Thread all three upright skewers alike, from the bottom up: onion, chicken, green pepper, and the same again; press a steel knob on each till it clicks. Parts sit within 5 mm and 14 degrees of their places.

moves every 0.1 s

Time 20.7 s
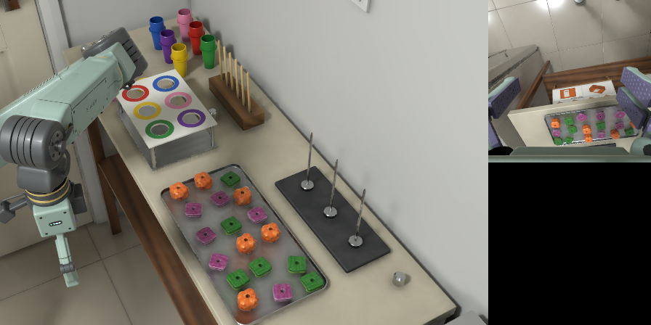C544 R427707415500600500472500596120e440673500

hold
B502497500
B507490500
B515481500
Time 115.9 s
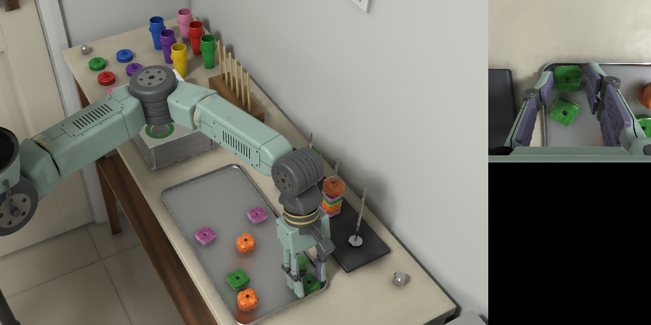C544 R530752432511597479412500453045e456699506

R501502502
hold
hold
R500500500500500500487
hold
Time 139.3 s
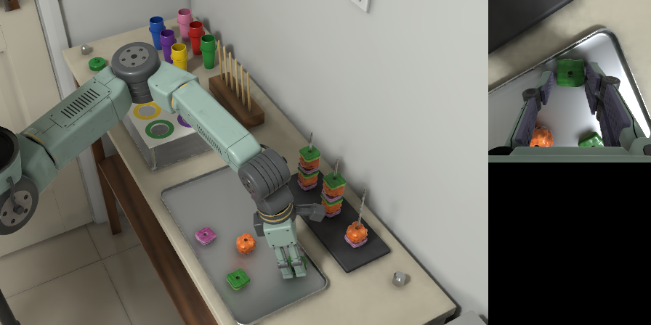C544 R523753444524597500498500400044e448689512

hold
hold
hold
hold
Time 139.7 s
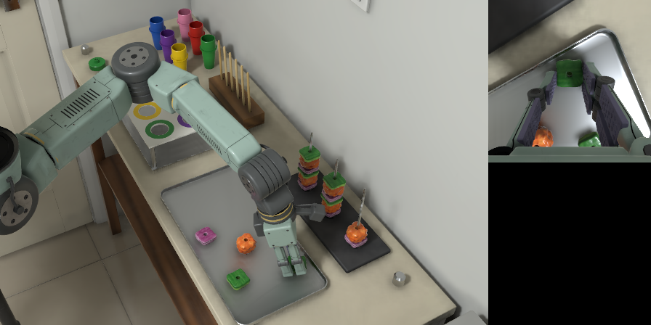C544 R523753444524597500498500400035e448689512

hold
R501489500500498500500
R503470501500495500500
R510456503500491500500
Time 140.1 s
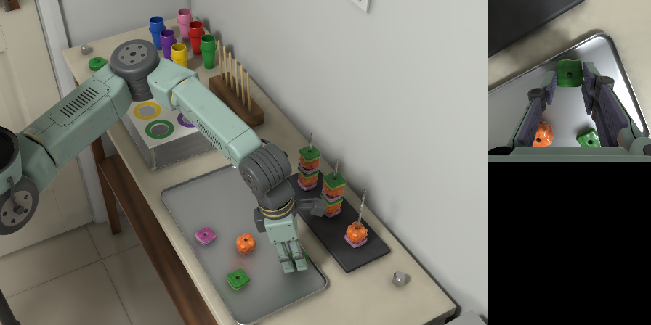C544 R524747444524597500501500400034e448686511

R519453506500487500500
R528454508500484500500
R532455510500483500500
R532456511500482500500
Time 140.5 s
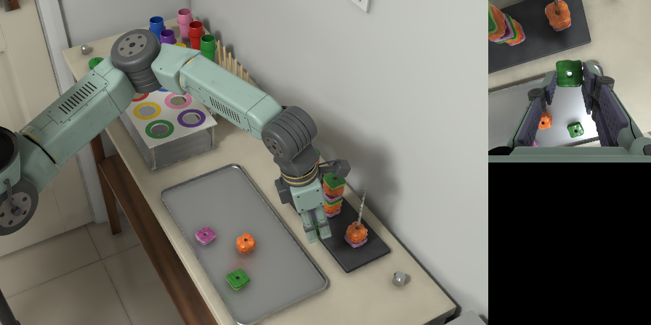C544 R534727447523597505523500403034e452676503

R534454511500482500500
R530461509501484500500
R524469508501488499500
R515480506501492499500
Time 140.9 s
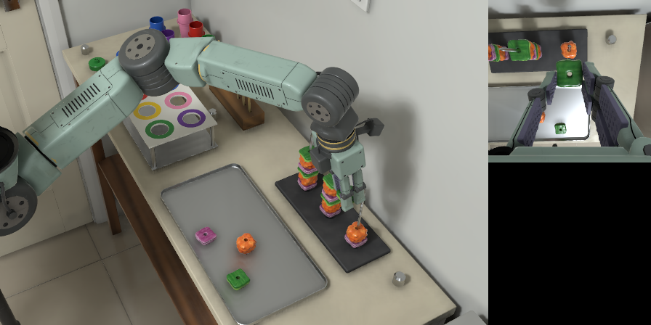C544 R546712451521597510543500410034e459669491

R506492503
hold
hold
hold
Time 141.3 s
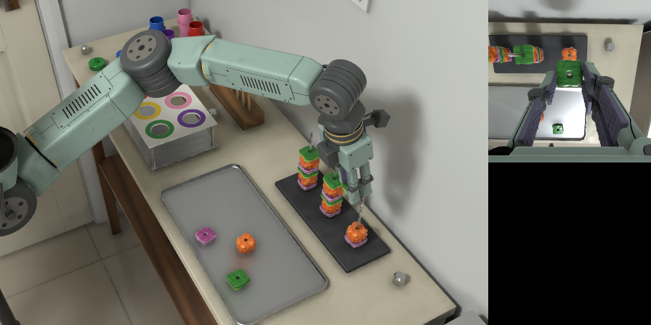C544 R548708452521597512547500412034e460668490

hold
R508501505
R516501509
R515502508
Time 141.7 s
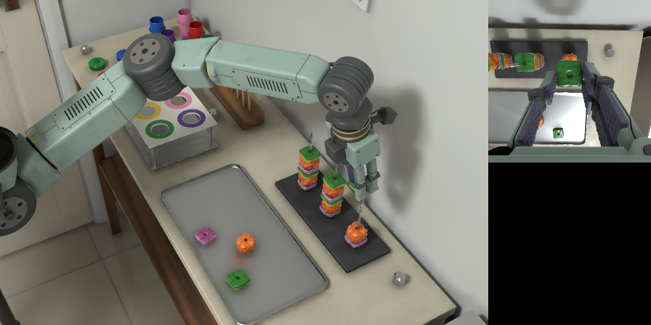C544 R552708454521597512547500412034e461669488

R508502504
R504503502500499499500
R502505501
R500508500500500500500
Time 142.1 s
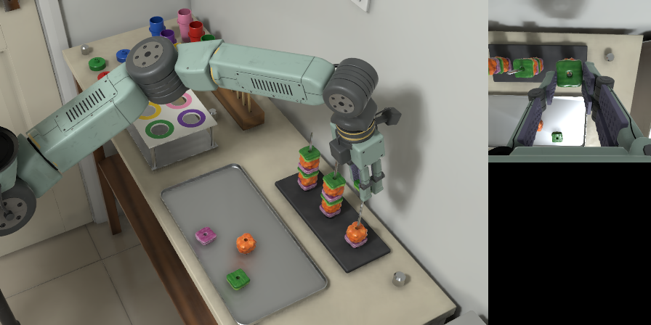C544 R554710455521597512548500412034e462670487

R499511500
R500520500
R500530500
R500542501
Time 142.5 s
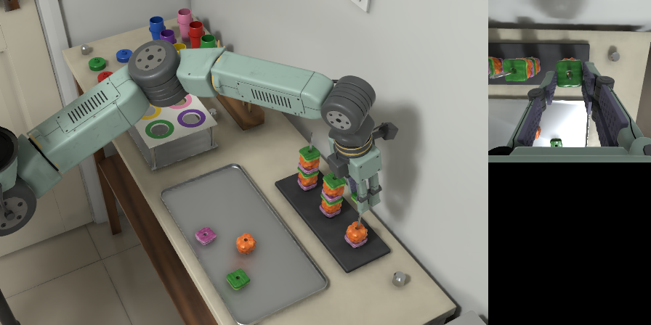C544 R554720455521597512548500412034e462674489

R500548501
R500545500
R500535500
R500521500
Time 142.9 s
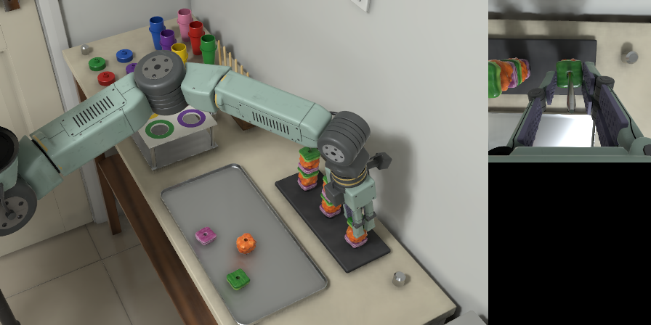C544 R554738455521597512548500412034e463682493

R500510500
hold
hold
hold
R500499500500500500510
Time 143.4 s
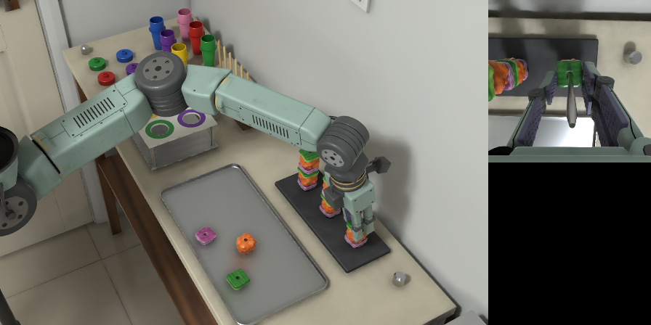C544 R554739455521597512548500412034e463683493

hold
R500500500
hold
hold
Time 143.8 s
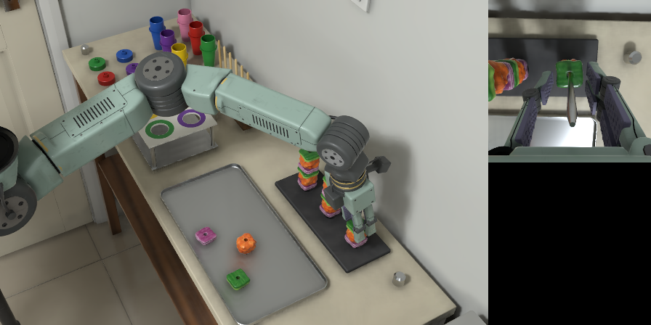C544 R554739455521597512548500412044e463683493

hold
R493496498e497500504
R482489493e493495508
R469488492500499500500
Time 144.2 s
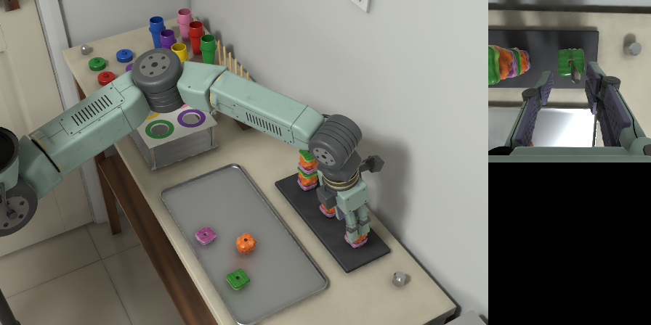C544 R549736453522597512548500412044e461682495

R458495497500498500500
R452503503500497501500
R449506506500497501500
R449507506500497501500
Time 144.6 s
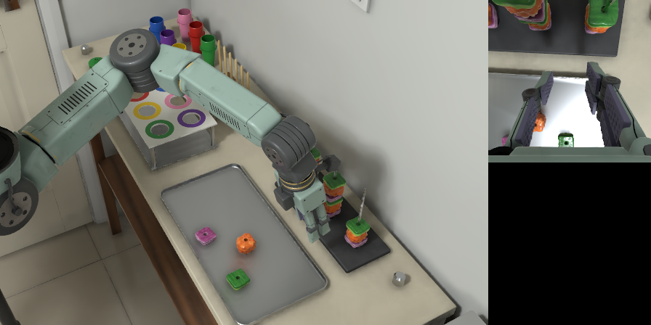C544 R531736454522597513551500414044e451678506

R448507507499496501500
R449506507499496501500
R449507507500496501500
R450507507500496501500
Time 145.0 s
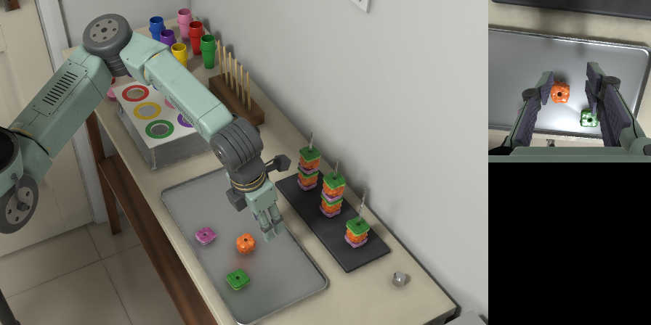C544 R507740457521597514556500417044e437676516

R448507507500497502500e468501519
R449506507500497502500
R450506507499497501500
R455506506499497501500
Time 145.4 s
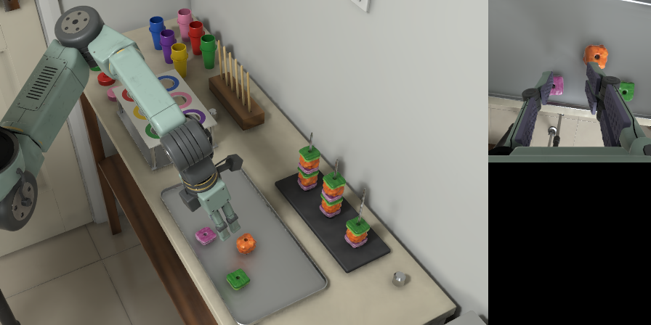C544 R485742460520597514559499420044e422676524

R466505505500497501500
R478504503
hold
R498500500
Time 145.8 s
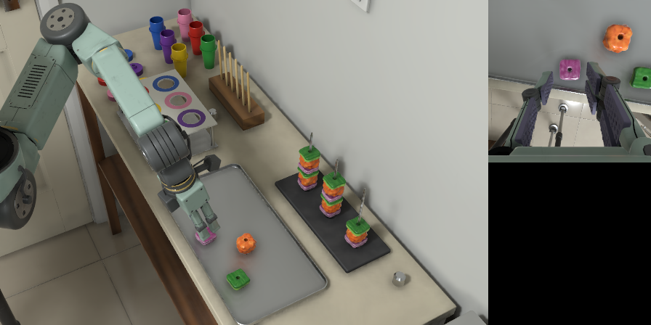C544 R478743461520597515561500421044e415676526

hold
hold
R500510500
R500519500
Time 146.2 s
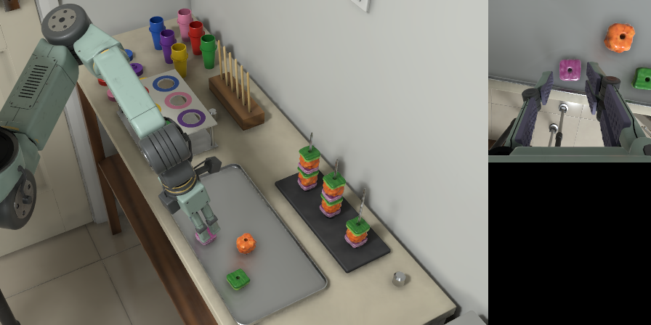C544 R478746461519597515561500421044e415676526

R500521500
R500517500
R500512500
R500507500
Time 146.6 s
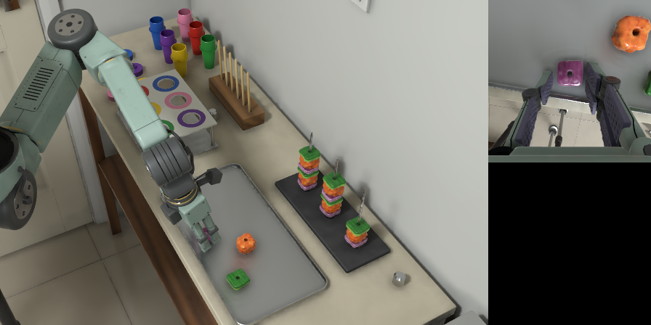C544 R478753461519597515561500421044e417679526

hold
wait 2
R500500500500500500487
hold
hold
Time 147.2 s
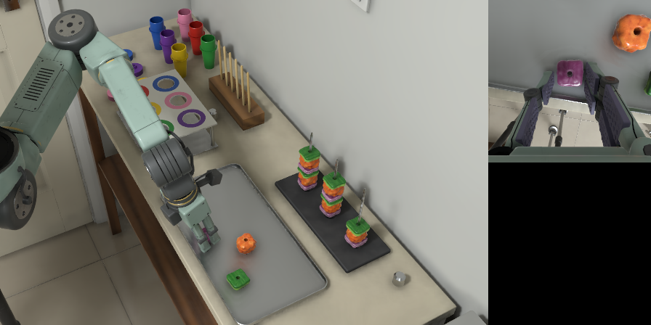C544 R478753461519597515561500421042e417680527

hold
hold
hold
R502490500
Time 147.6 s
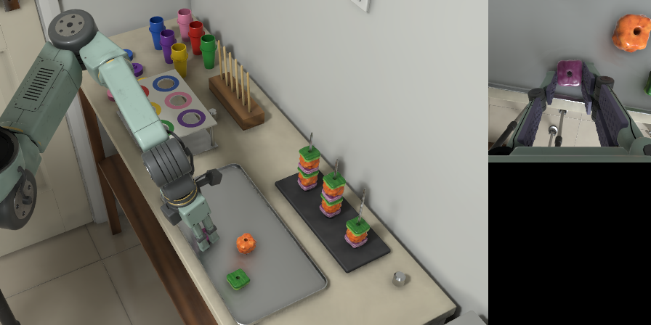C544 R478753461519597515561500421034e417680527

R505472500
R515462498500501500500
R531463496500503500500
R544470494500503500500
